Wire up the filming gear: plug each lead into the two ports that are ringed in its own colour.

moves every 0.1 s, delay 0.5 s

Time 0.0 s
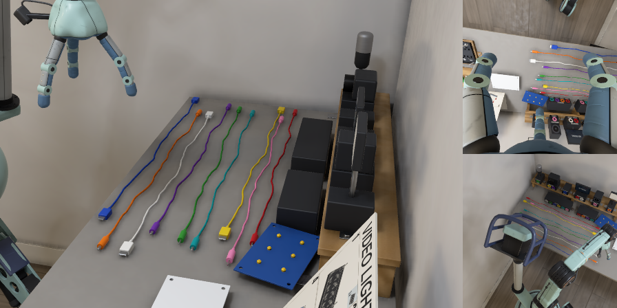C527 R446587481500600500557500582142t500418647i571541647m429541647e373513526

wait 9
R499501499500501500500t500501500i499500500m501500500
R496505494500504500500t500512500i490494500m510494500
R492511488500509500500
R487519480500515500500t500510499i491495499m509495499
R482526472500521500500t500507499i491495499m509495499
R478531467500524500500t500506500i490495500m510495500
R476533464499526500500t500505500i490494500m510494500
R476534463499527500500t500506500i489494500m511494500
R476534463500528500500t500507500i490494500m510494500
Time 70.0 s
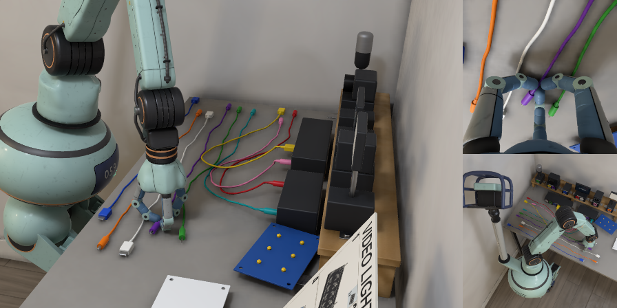C527 R476664495500600500598500478005t500489633i509505633m491505632e457530540

Rm505497499
Rm505497499
Rt500506496i493496494m507495494
Rt500517487i479488480m520488479
Rt500525476i471483463m528483460
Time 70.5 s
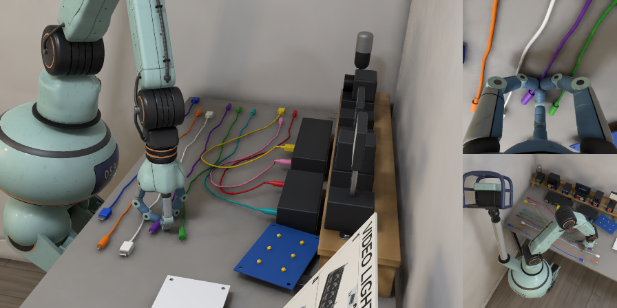C527 R476664495500600500598500478003t500489633i508505633m494504633e457530540

Rt500527473i470482458m530482455
Rt500525476i470484462m530483459
R500499501t500522480i473485468m527485466
R500491501t500519484i475487474m525486472
R501482500500499500500t500516487i479488480m521488478
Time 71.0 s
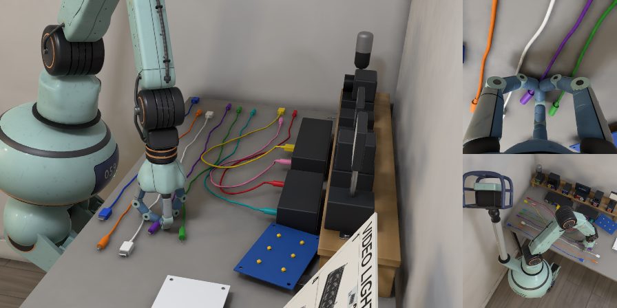C527 R476664495500600500598501478000t500490632i507503631m496503632e457530540

R506475502499492500500t500513490i482491485m518490484
R514472506499483500500
R521478510499475500500m518490483
R525488511498470500500
R527496511498467500500i482491484
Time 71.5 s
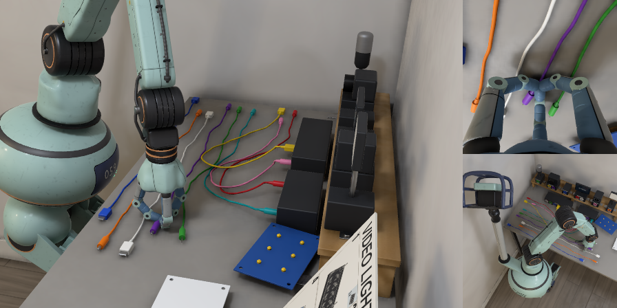C527 R476661495500600500598501479000t500491632i507503631m497502632e456528542

R528498512499466500500t500517487i479489480m521488478
R528499512499466499500t500519484i476487475m524486473
R527499512499467499500t500521481i474486470m526485468
R527499512499467499500t500523478i471484465m528484463
R527499512499466498500t500525475i470483460m530483458
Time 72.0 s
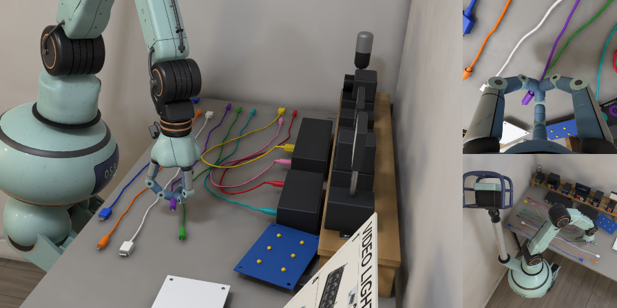C527 R485652499500600497598501519000t500491632i507503632m497502632e456524550

R528500512499466498500t500526473i469483458m531482455
R528502512499467498500
R528507510500470498500
R526514507500475498500
R520517503500485498500
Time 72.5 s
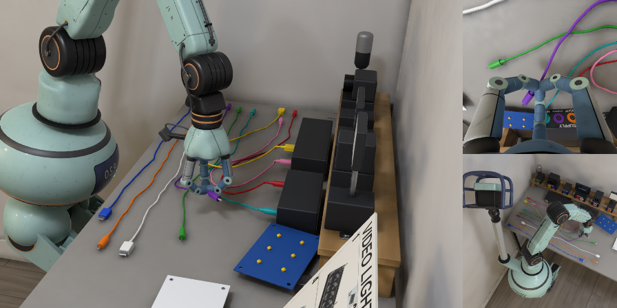C527 R502651506504600496563501578000t500492632i506503631m496502632e460526553

R512516501500493499500t500525475i469483460m530482458
R505510500t500523478i471483465m528483463
R502504500t500521482i473485471m526484469
Rt500518485i476487477m523485475
Rt500515488i480489482m519487480
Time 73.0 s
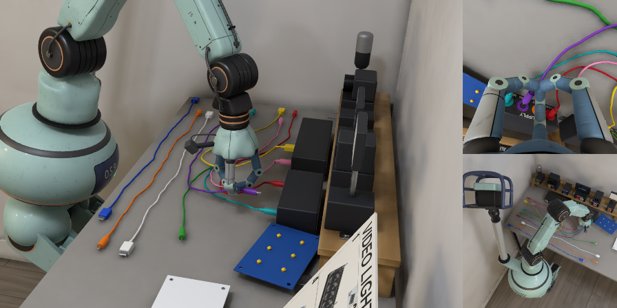C527 R515655510508600498520501598000t500492632i506503631m497503632e467531551

Rt500514489i481489483m518488482
R504499498500499502500
R508498496501497503500m518488481
R510498496501497503500
R509499497500498502500
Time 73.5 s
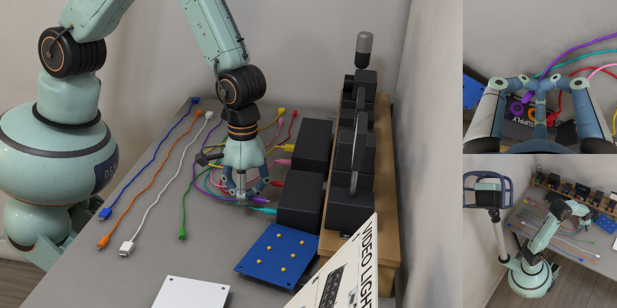C527 R518659510508600498517501599000t500492633i507503632m497503633e469532550

R506499498500499501500
hold
hold
hold
R501500501
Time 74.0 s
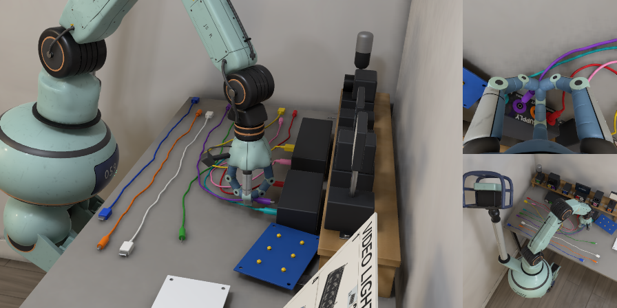C527 R521658509505600499513500599000t500491633i507503632m497503633e471535549

R502501501
R503501500
R503500500
R503499500
R503500499
R505500498500499500500t500516487i479489480m520487478
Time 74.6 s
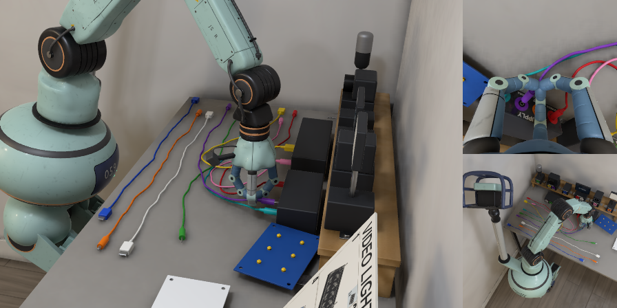C527 R522658509504600499513500599000t500491633i507503632m497503633e472535549

R508499498t500519484i476487476m523485474
R510499498500499499500t500521481i474485471m525484469
R511500497t500523478i471484466m527483463
R512500497t500525475i470483461m529482458
R513499497t500527472i468482456m530481453
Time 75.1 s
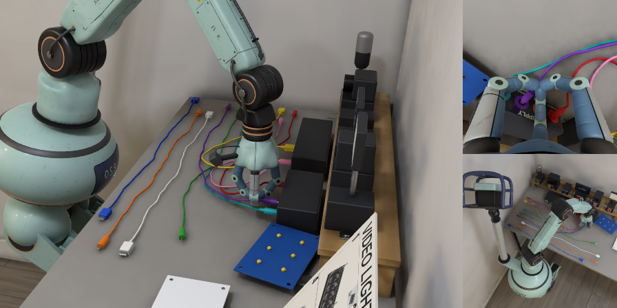C527 R523658508504600499513500599000t500491633i507503632m497503633e473536549

R513499497
hold
hold
R506500499
R500500500t500526473i468482457m530480455
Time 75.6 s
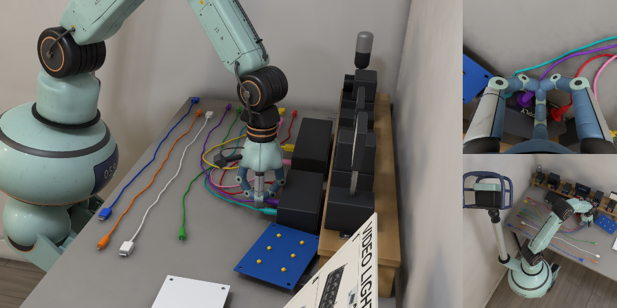C527 R525658508504600500512500599000t500492632i507504632m498503632e474538548

R499500500t500519481i475486470m523484469
R498499501t500503494i492496490m504495490
R496499501t500490500i508505499m488505499
R494499501t500489501i511507501m485507501
R494499501t500489502i511507503m485507502
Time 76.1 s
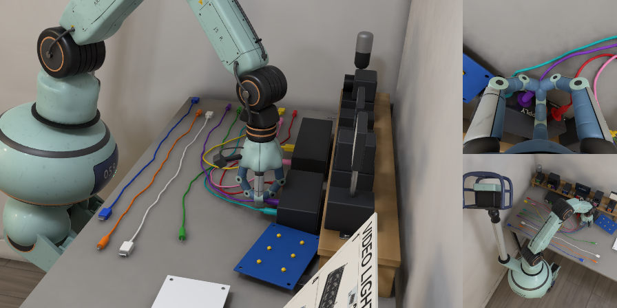C527 R525658508505600499512500599000t500492633i507504632m498503632e473537549

Rt500496501i506503502m492504502
Ri501501501m498501501
Rm501500500
R499499500
R497492501t500501500
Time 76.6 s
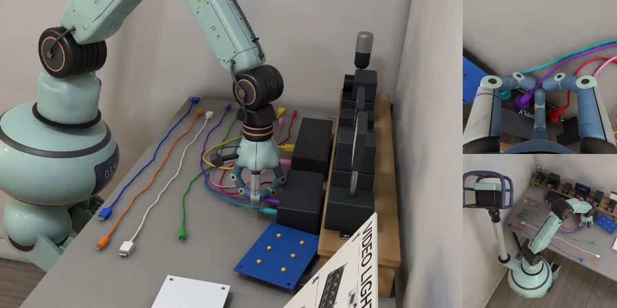C527 R523658508505600499512500599020t500481633i515509632m485509632e472535549

R492483501500501500500
R481478498500507501500
R470478494500514501500
R461483488500522501500
R456489483500528501500
R455494481500531501500
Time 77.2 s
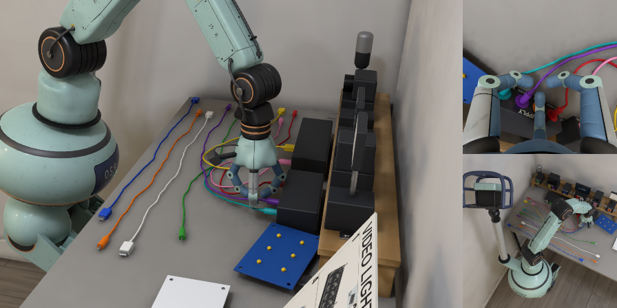C527 R522655509505600499512500599023t500481633i516510633m483510633e470533550

R455495480501532501500
R455495480501531501500
R455495480501532502500
R455496480501532502500
R455496480500531501500
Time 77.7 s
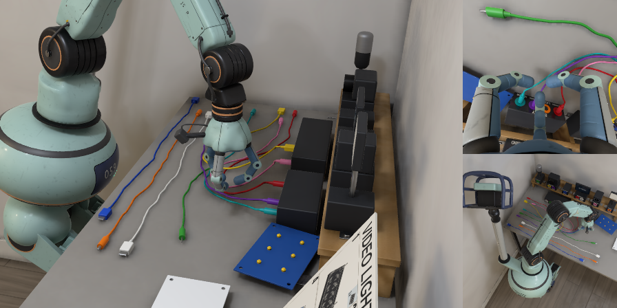C527 R500646502503600498552500585023t500481633i516510633m483510633e458525552

R454496480500532501500
R456495481501531501500
R458496482501530501500
R462497483501527501500
R472498488500519501500
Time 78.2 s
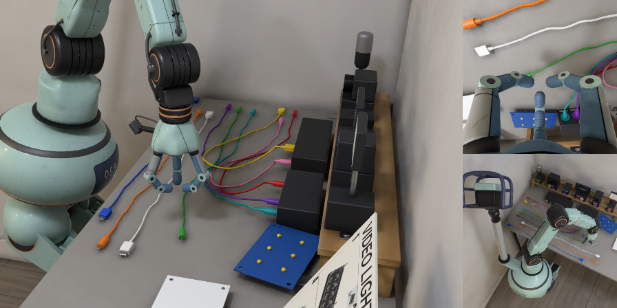C527 R476644492501600498591500541023t500481633i516510633m483510633e449521550

R482498492500512501500
R492499496500506501500
hold
hold
hold
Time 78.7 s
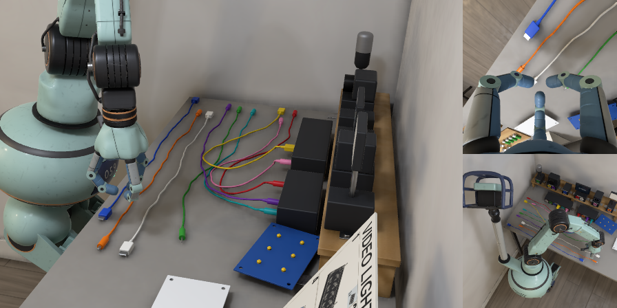C527 R456642484500600500600500494023t500481633i516510633m483510633e443521546

R500508500
R500519500
R501531500
R501539500500500499500
R501539500
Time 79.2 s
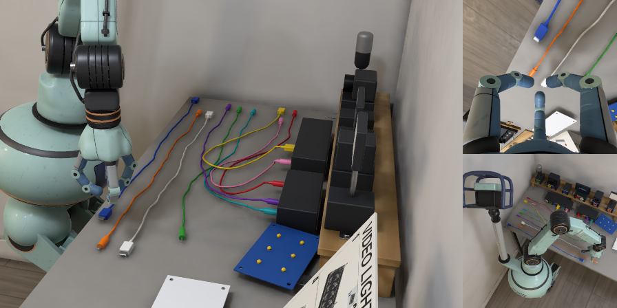C527 R453641483500600500599500486023t500481633i516510633m483510633e442521546

R500532499t500505500i496497500m504497500
R500522500
R500512500t500505500i495497500m504497500
R500505500t500504500i495497500m505498500
Rt500504500i495497500m505498500
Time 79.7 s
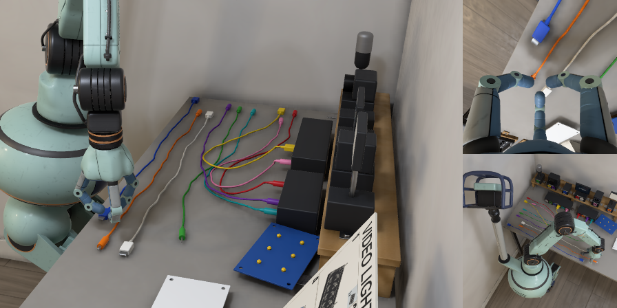C527 R453656483500600500599500486023t500481633i516510633m483510633e446527536

Rt500504500i495497500m505498500
Rt500505500i495497500m504497500
R500501500t500505499i495497499m505497499
Rt500504499i497498499m505497499
Rt500501499i498499499m505496499
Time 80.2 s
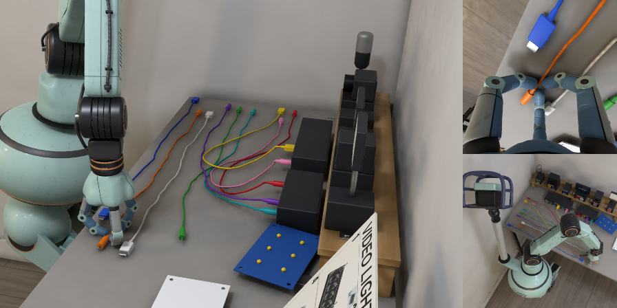C527 R453664482500600500599500486008t500488633i510506633m489506633e447531531

Rm505496499
Rm505496498
Rm506496499
Rt500513491i484491486m515490486
Rt500523480i473485469m525484468
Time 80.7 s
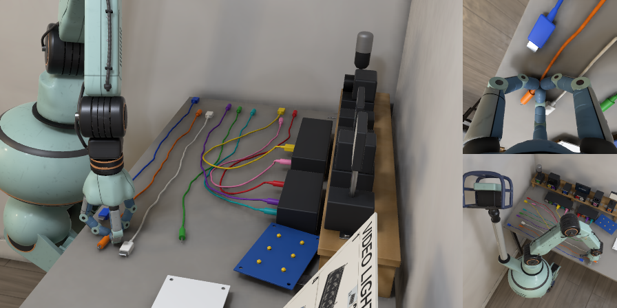C527 R453664482500600500599500486003t500490634i509505634m493505634e447530532

Rt500529470i468482454m530481451
Ri468482455m530481453
Rt500525476i470483463m528483461
Rt500522480i473485469m526484468
R500499500t500519484i476487475m523486474
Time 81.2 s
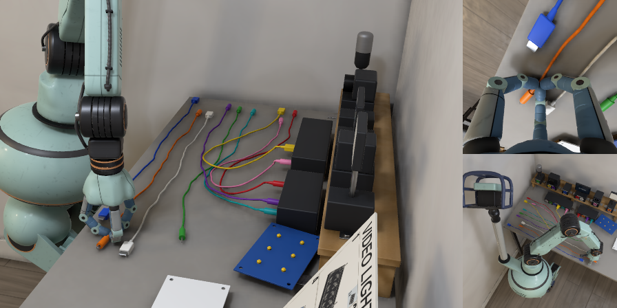C527 R453664482500600500599500486000t500490634i507504633m496503634e447530532

R500491500t500516487i479489481m519488480
R502482501500499500500t500514489i481490484m517489483
R509475506499494500500i481490483
R518473512499487500500m518489482
R529479519499479500500t500515488
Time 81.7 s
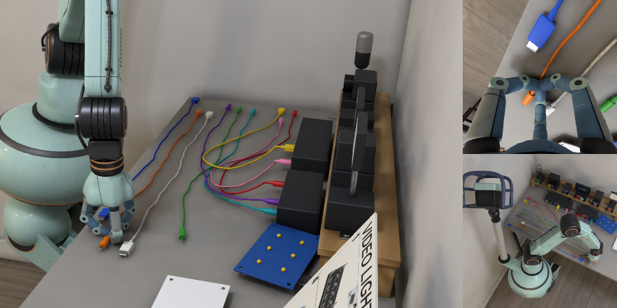C527 R453664482500600500599500486000t500492633i507503632m497503632e447530532

R537488523499474500500
R540495525499472500500
R541498525499472500500
R540499525499472499500t500516487i479489481m519488480
R541499525499471499500
